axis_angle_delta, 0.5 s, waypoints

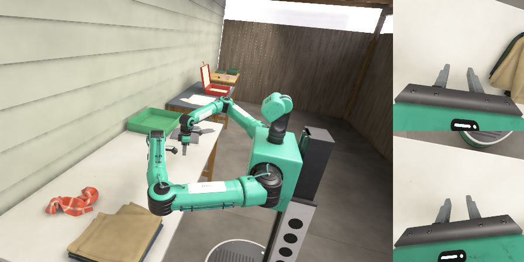R 539 -181 141, 0 1 -100, -33 94 1, 34. L 601 96 139, -1 0 -100, -7 100 0, 40. Base. Camera 193 1039 845, 21 -89 -40, -96 -27 10

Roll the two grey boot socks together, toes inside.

right position: 0.0 0.0 0.0; rotation: -0.87 0.49 -0.04 0.1
left position: 0.0 0.0 0.0
base: 2.0 -16.1 -0.2
